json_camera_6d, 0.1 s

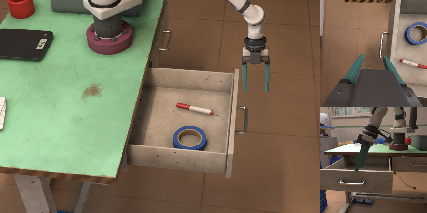R 318 -61 1771, 8 92 39, -98 0 21, 58. Camera 1965, -4 -72 -69
{"arm": {"position": [0.318, -0.061, 1.771], "rotation": [-0.194, 0.397, -0.897, -0.978, -0.005, 0.210], "gripper": 0.058}}

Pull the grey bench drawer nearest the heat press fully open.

{"arm": {"position": [0.325, -0.071, 1.765], "rotation": [-0.194, 0.397, -0.897, -0.978, -0.003, 0.210], "gripper": 0.080}}
